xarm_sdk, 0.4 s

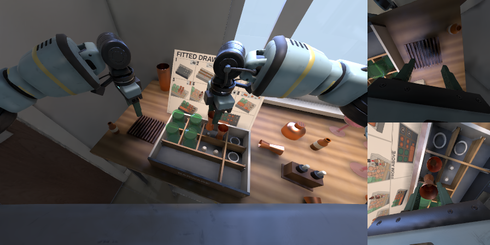R 500 -112 142, 1 0 -100, -98 -18 -1, 40. L 538 196 148, -1 6 -100, 76 65 4, 67. Base. Head 0 52. Camera 193 0 494, 62 0 -79, 0 -100 0
right.set_servo_cartesian([499.5, -112.2, 142.0, -179.7, 0.2, -79.8])
right.set_gripper_position(311)
left.set_servo_cartesian([538.3, 195.9, 148.3, 178.0, -3.0, 131.0])
left.set_gripper_position(516)
base.move(0.0, 0.0, 0.0)
head.move(-0.1, 51.9)

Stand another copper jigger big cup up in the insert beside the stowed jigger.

right.set_servo_cartesian([498.6, -112.7, 128.6, -179.7, 0.2, -79.7])
right.set_gripper_position(234)
left.set_servo_cartesian([538.6, 195.6, 148.3, 178.0, -3.0, 131.0])
